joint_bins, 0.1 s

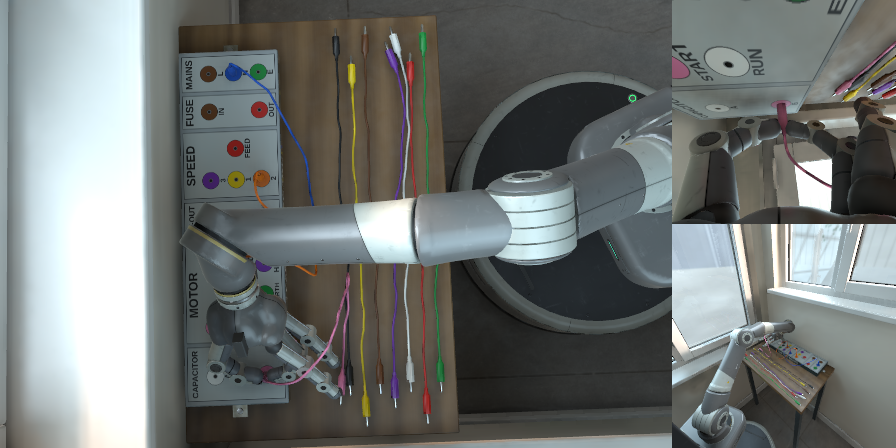R joints -2 46 -28 67 32 104 138, 759 33 67, 15 69 -71, -93 35 14, 5, tips 0 -16 158, 30 99 175, 0 12 160, -30 103 173. Torso joints 507. Base. Camera 614 12 1373, -4 -11 -99, -90 43 -1

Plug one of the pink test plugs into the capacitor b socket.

128 128 128 128 128 128 128 0 128 128 128 128 128 128 128 128 128 128 128 128 128 128 128 128
